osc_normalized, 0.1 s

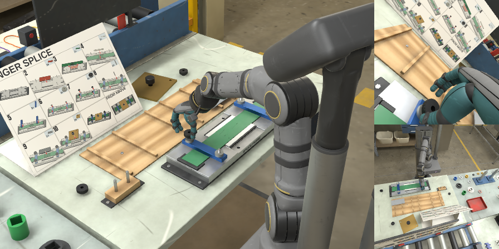R 484 -149 70, 0 0 -100, 100 -10 0, 39, tips 10 10 105, 20 61 105, 5 62 105. Base. Camera -304 761 953, 53 -62 -58, -77 -64 -2

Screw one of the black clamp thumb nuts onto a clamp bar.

[0.031, 0.000, 0.000, 0.000, 0.000, 0.038, 0.02, 0.000, 0.000, 0.000, 0.000, 0.006, -0.004, 0.000, 0.000, 0.000, 0.000, 0.000, 0.000]
